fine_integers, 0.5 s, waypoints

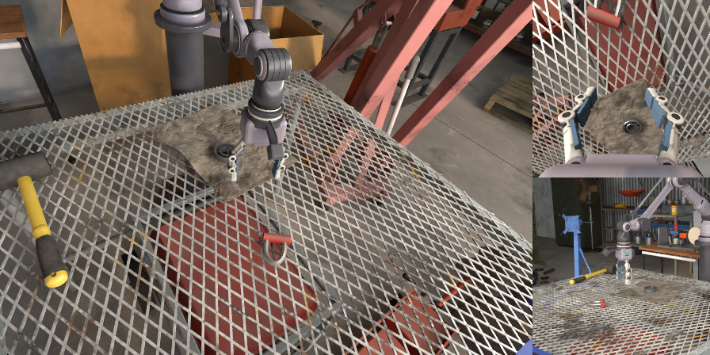R 486 316 91, 4 0 -100, 36 -93 2, 80. Camera 945 345 553, -70 -1 -72, -14 98 13
48627,31609,9149,30766,5786,687,8046

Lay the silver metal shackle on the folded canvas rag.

58344,38255,8609,31354,1346,2526,8046
